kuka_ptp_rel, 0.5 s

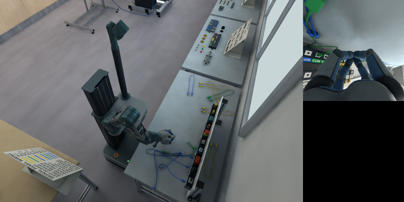R joints 92 -88 33 133 -39 -16 -111, 456 12 62, 48 57 -66, -40 82 42, 2, tips 0 -11 157, 11 0 158, 0 11 158, -12 0 158. Torso joints 576. Base. Camera 589 -611 1385, -27 53 -81, 90 44 -1

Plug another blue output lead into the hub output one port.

PTP_REL {A1 -4.97, A2 9.66, A3 0.75, A4 -7.85, A5 4.68, A6 2.72, A7 17.54}
GRIP(0.0)
SET_thumb({thumb_x 0.0, thumb_y -1.2, thumb_z 1.6})
SET_index({index_x 4.7, index_y 0.0, index_z 2.6})
SET_middle({middle_x 0.0, middle_y 2.5, middle_z 2.9})
SET_ring({ring_x -2.2, ring_y 0.0, ring_z 2.6})
